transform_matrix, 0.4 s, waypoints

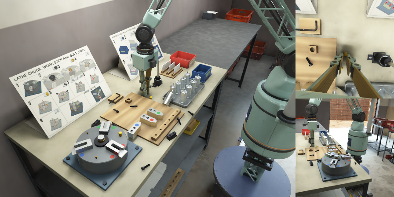R 669 298 27, 0 0 -100, -8 -100 0, 13. Base. Camera 94 1133 701, 45 -67 -58, -83 -56 1
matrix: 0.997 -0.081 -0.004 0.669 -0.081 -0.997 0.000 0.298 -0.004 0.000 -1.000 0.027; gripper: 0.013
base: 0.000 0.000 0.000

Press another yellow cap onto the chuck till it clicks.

matrix: 0.982 0.187 -0.014 0.663 0.187 -0.982 -0.009 0.321 -0.016 0.006 -1.000 0.077; gripper: 0.000
